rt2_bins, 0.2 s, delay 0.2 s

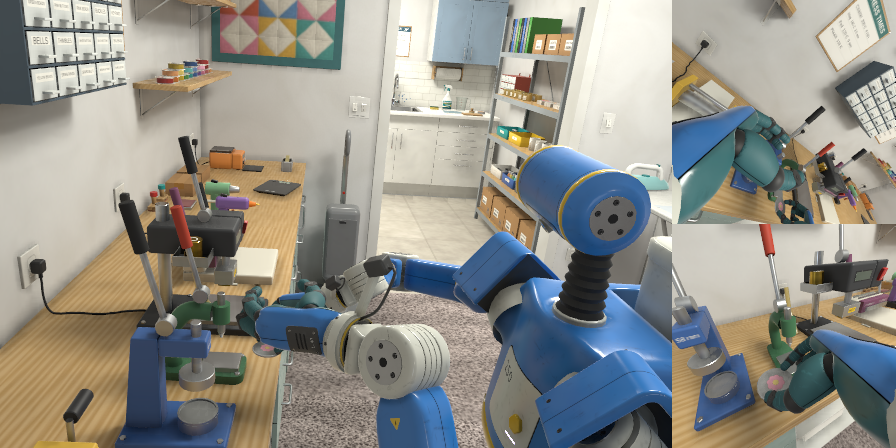R 548 -168 127, 50 50 -71, 71 -71 0, 24, tips 16 21 124, 15 75 125, 6 44 66. L 516 106 373, 17 -98 -4, -95 -18 24, 46, tips 15 -16 124, 21 -77 125, 4 -78 125. Base. Camera 478 731 688, -4 -94 -33, -100 2 7

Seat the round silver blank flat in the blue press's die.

0 128 128 128 128 128 128 232 128 128 128 128 128 128 128 128 128 128 128 128 128 128 128 133 128 128 128 128 128 128 128 128 128 128 133 128
